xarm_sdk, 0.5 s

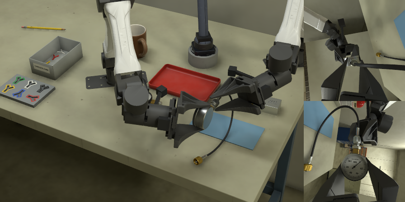R 448 -100 141, 23 96 -13, -26 19 95, 62. L 395 -54 137, 36 -92 -17, 27 28 -92, 36. Camera 1406 -337 969, -78 9 -62, 13 99 -3
right.set_servo_cartesian([448.2, -99.5, 140.7, 97.9, 16.9, 169.0])
right.set_gripper_position(698)
left.set_servo_cartesian([395.4, -53.7, 136.9, -100.7, 20.5, -162.2])
left.set_gripper_position(403)

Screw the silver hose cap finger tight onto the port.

right.set_servo_cartesian([448.0, -99.3, 140.6, 98.0, 17.0, 169.0])
right.set_gripper_position(645)
left.set_servo_cartesian([395.0, -54.2, 137.8, -102.5, 23.3, -162.9])
left.set_gripper_position(164)
